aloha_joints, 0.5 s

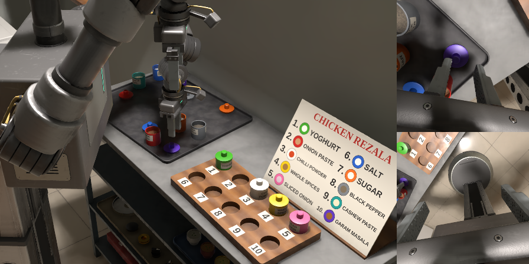R joints 146 1 -93 112 -60 50 -147, 315 25 498, 0 0 -100, 0 -100 0, 110. L joints 85 70 -119 140 -68 -26 137, 272 394 97, 0 0 -100, -31 -95 0, 34. Torso joints 830. Base. Camera 418 -1132 1110, -4 83 -56, 100 4 0
[1.487, 1.227, -2.084, 2.436, -1.181, -0.456, 2.383, 0.31, 2.542, 0.018, -1.628, 1.948, -1.053, 0.865, -2.567, 1.00, 0.830, 0.000, 0.000, 0.000]

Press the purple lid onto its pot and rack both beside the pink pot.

[1.445, 1.296, -2.092, 2.418, -1.139, -0.489, 2.280, 0.31, 2.543, 0.016, -1.626, 1.948, -1.053, 0.865, -2.565, 1.00, 0.830, 0.000, 0.000, 0.000]
